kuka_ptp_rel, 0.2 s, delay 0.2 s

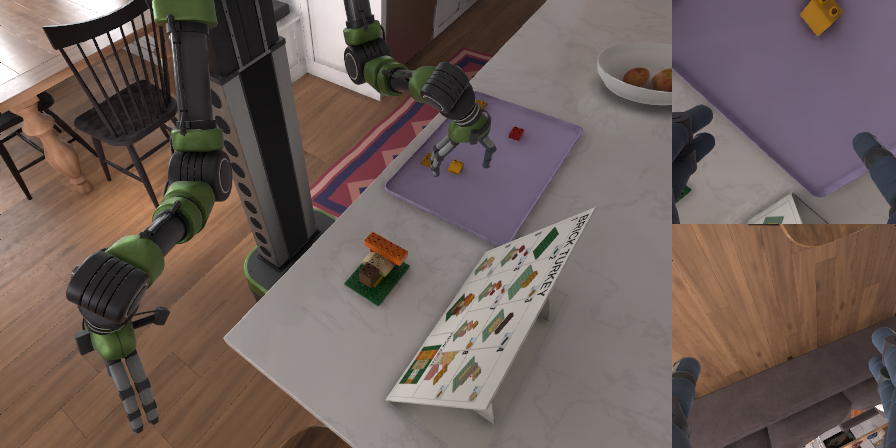R joints 55 29 88 -32 -115 -54, 387 -744 184, 27 -40 -88, 94 -6 32, 126, tips 0 -75 146, 12 74 147, -12 74 147. L joints -25 14 101 -36 -97 -121, 540 71 120, -1 -1 -100, 72 69 -1, 107, tips 0 62 145, 12 -61 147, -12 -61 147. Torso joints 764. Base. Camera 827 -681 872, -43 45 -78, 78 63 -7

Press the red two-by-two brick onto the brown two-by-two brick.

L: PTP_REL {A1 5.68, A2 -0.34, A3 -0.77, A4 -0.59, A5 0.13, A6 1.88}
L: GRIP(106.8)
